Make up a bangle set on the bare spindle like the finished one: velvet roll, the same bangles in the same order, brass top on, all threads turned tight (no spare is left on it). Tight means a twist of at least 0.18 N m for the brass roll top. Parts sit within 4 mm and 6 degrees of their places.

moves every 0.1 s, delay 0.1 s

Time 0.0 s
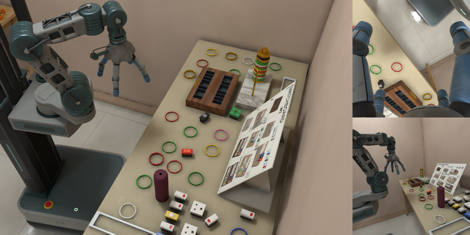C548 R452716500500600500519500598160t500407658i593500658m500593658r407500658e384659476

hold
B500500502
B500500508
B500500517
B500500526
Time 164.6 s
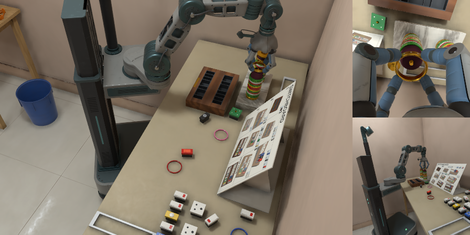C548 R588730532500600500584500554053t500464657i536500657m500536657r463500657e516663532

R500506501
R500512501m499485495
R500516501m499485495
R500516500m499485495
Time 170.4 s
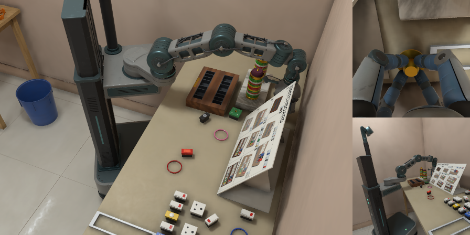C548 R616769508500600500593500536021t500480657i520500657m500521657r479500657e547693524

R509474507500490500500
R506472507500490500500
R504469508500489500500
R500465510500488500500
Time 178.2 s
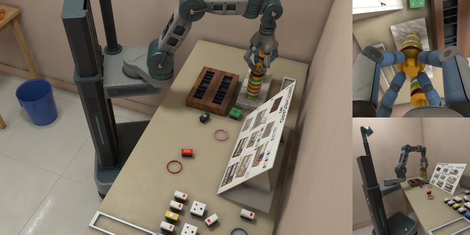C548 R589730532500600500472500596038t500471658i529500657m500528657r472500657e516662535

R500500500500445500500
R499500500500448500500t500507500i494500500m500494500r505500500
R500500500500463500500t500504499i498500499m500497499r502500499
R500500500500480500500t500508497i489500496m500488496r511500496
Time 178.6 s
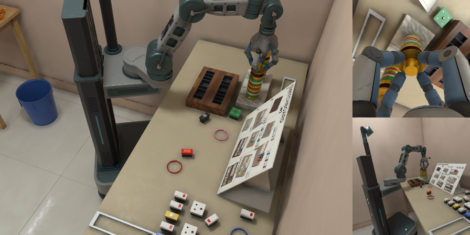C548 R588730532500600500412500547036t500473658i527500657m500527658r473500657e517662534

R500500500500492500500t500505500i496500500m500495500r504500500
Rt500503501i493500501r507500501e499502497
Rt500501499i497500499m500497498r502500499
Rt500508495i487500493m500486492r513500493
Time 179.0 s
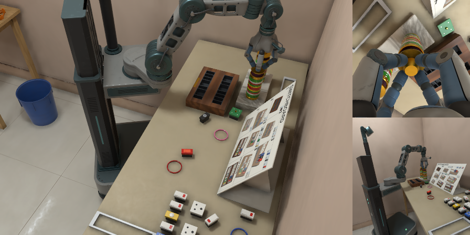C548 R588730532500600500404500530025t500478658i522500657m500522657r478500657e516663533

Rt500515491i478500486m500477486r522500486
hold
hold
R500499500500523500500
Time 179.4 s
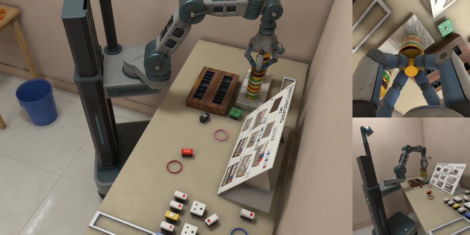C548 R588730532500600500405500530021t500480656i520500656m500520655r480500655e517663533

R500499500500546499500t500513493
R500499500500556499500
R500499500500556500500
R500499500500556500500
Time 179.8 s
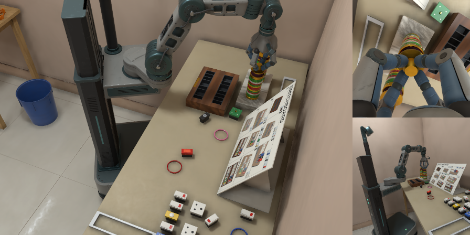C548 R588730532500600500432500574021t500480656i520500656m500520655r480500655e516662533

R500499500500556500500
R500499500500556500500
R500499500500556500500
R500499500500557500500e500500501
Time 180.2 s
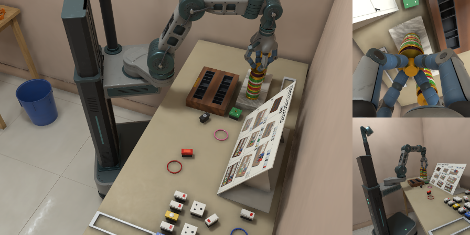C548 R589730532500600500508500600021t500480655i520500656m500520655r480500655e516661535

R500499500500557500500
R500499500500556500500
R500499500500556500500
R500498500500556500500
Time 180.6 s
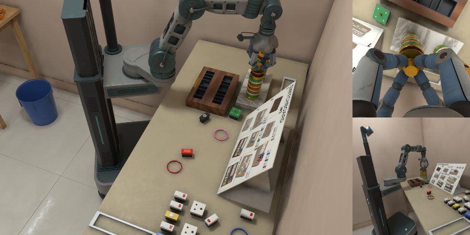C548 R589730532500600500579500562021t500480655i520500656m500520655r480500655e516661536

R500498500500556500500
R499499500500556500500
R499498500500556500500
R500498500500556500500
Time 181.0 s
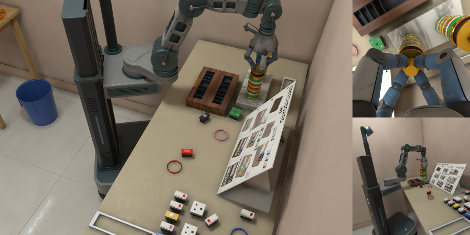C548 R589730532500600500599500484021t500480655i520500656m500520655r480500655e517660538

R500498501500556500500e500499503
R500498501500556500500
R500498500500556500500
R500498501500556500500
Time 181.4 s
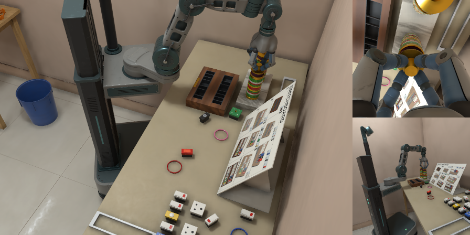C548 R589730532500600500556500417021t500480655i520500656m500520655r480500655e517659540

R500498500500556499500
R500498500500556499500
R500498501500556500500
R500498501500556500500
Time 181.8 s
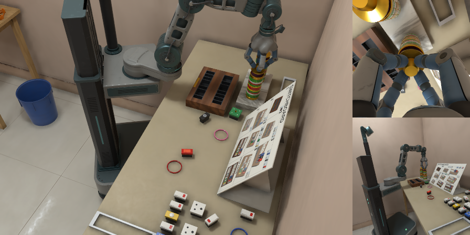C548 R588730532500600500477500403021t500480655i520500656m500520655r480500655e517658543

R500498501500556500500e500499505
R500498500500556500500
R500498500500552500500t500509495i484500491m500484491r516500491
R500498500500534500500t500503498i494500497m500494497r506500497
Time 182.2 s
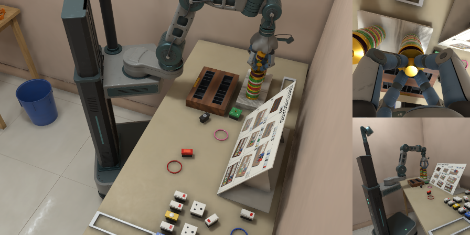C548 R588730532500600500413500450021t500480655i520500656m500520655r480500655e518658546

R500499500500510500500t500499500i501500500m500501500r499500500
R500499500500480500500t500497500i503500500m500503500r497500500
R500499501500457500500
R500500500500446500500
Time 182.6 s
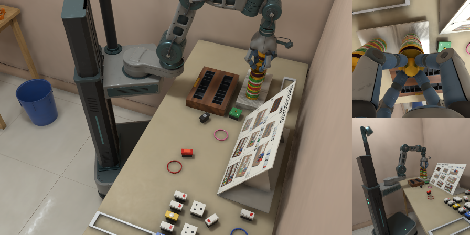C548 R588730532500600500406500467026t500478656i523500656m500522656r478500656e518658547

R500501500500445500500r499500500
R500501500500445500500
R500500500500444500500e497502490
R500500499500444500500
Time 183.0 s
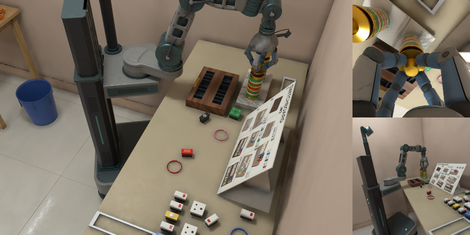C548 R589730533500600500467500406029t500476655i524500656m500524656r476500656e518658543

R499500499500445500500
R500500501501445500500t500499500i502500500m500502500r499500500
R500500501501445500500t500497501i503500501m500503501r497500501
R500500499500445500500i503500501m500503501r497500501
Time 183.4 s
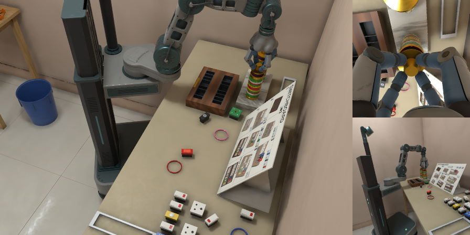C548 R588730533500600500537500407029t500476655i524500656m500524656r476500656e517659541

R500500500500444500500t500498501i503500501m500503501r497500501
R500499500500444500500t500498501i502500501m500502501r498500501
R500500500500445500500r498500501
R500500500500445500500
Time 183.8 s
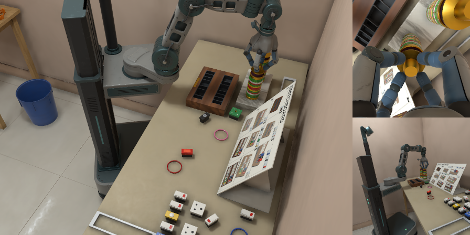C548 R589730532500600500596500473036t500472657i528500657m500527657r473500657e517659538

R500500500500445500500i501500500m500501500
R500500500500445500500
R500500500500445500500e500503493
R500500500500444500500
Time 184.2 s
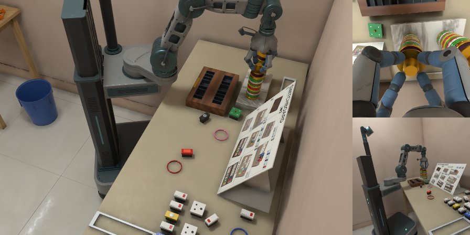C548 R588730532500600500591500542037t500472657i528500657m500528657r472500657e517660537

R500500499500444500500
R500500501500445500500
R500500501500445500500
R500500500500445500500
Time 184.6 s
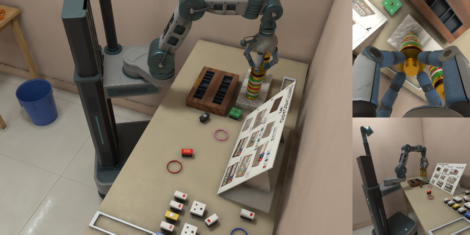C548 R589730532500600500532500595038t500472657i529500657m500529657r472500657e517661535

R500500499500445499500
R500499500500445499500
R499499500500445500500
R500500500499444500500
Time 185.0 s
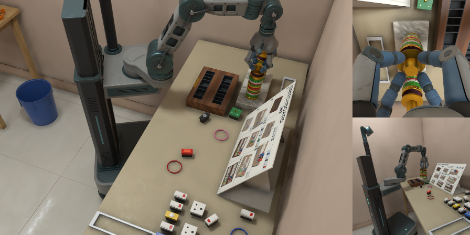C548 R588730532500600500445500583038t500472657i529500657m500529657r472500657e516662533

R500501500500447500500t500505500i495500500m500495500r506500500
R500500500500463500500t500511500i489500500m500489500r511500500
R500500500500480500500t500504500i497500500m500497500r503500500
Rt500504498i492500497m500492497r508500497
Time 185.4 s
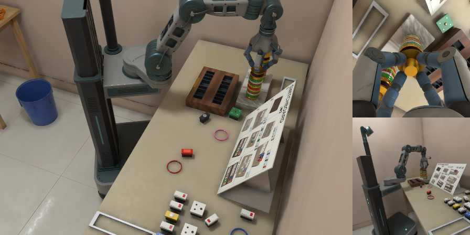C548 R588730532500600500406500533025t500478658i522500657m500522657r478500658e517663533

R500500500500498500500t500509494i485500492m500485492r516500491
Rt500514493i479500489m500479489r522500488
R500499500
Ri480500489
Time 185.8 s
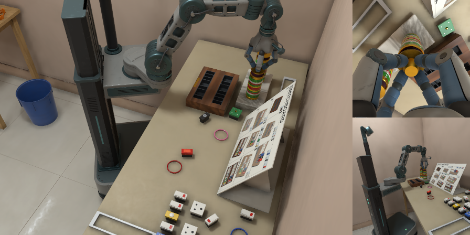C548 R588730532499600500404499530022t500480656i520500656m500520656r480500656e517663533

Rm500480489
R500498500
R499497500
hold
Rt500513493i479500488m500479488r522500487
Rt500514492i477500487m500478487r523500486
Rt500514493r523500487
R499497500500513499500
R499497500500534499500e499500499
R500497500500550500500
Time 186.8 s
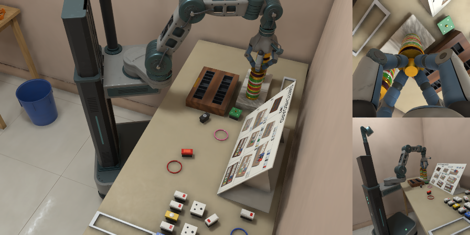C548 R588730532500600500409500542021t500480656i520500656m500520656r480500656e516663533

R500497500500556500500
R499497500500557500500
R499497500500556500500
R499497500500556500500
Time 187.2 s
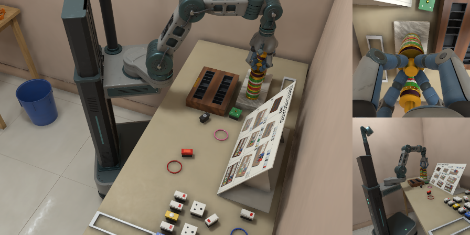C548 R588730532500600500468500595021t500480656i520500656m500520656r480500656e516662534

R499497500500556500500
R499497500500556500500
R499497500500556500500e501499502
R499497500500556500500
